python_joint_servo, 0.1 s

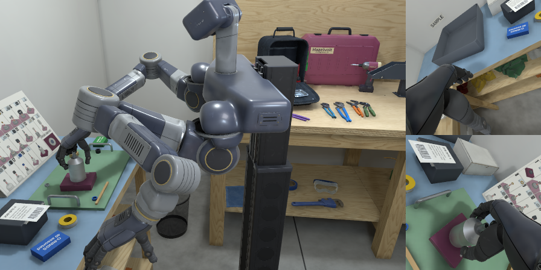R joints 46 101 -104 99 74 -45 43, 544 -151 104, 0 -1 -100, 94 34 -1, 59, tips 15 10 125, 24 84 125, 6 84 126, -10 40 66, -22 39 59. L joints -1 110 84 125 -79 -104 -122, 296 407 183, 0 0 -100, -100 0 0, 96, tips 15 12 123, 21 -106 124, 4 -106 125, -13 -107 122, -28 -104 102. Torso joints 560. Base. Camera 180 924 699, -8 -90 -42, -100 9 1
right.servo_j([0.806, 1.769, -1.811, 1.720, 1.295, -0.787, 0.751])
right.gripper.move(0.059)
right.move_thumb(0.015, 0.010, 0.125)
right.move_index(0.024, 0.084, 0.125)
right.move_middle(0.006, 0.084, 0.126)
right.move_ring(-0.010, 0.040, 0.066)
right.move_little(-0.022, 0.039, 0.059)
left.servo_j([-0.014, 1.927, 1.466, 2.182, -1.382, -1.813, -2.132])
left.gripper.move(0.096)
left.move_thumb(0.015, 0.012, 0.123)
left.move_index(0.021, -0.106, 0.124)
left.move_middle(0.004, -0.106, 0.125)
left.move_ring(-0.013, -0.107, 0.122)
left.move_little(-0.028, -0.104, 0.102)
torso.move(0.560)
base.move(0.000, 0.000, 0.000)

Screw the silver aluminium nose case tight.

right.servo_j([0.852, 1.702, -1.756, 1.635, 1.567, -0.743, 0.190])
right.move_index(0.024, 0.083, 0.125)
right.move_middle(0.006, 0.083, 0.126)
right.move_little(-0.022, 0.040, 0.059)
left.servo_j([-0.015, 1.927, 1.464, 2.182, -1.383, -1.813, -2.132])
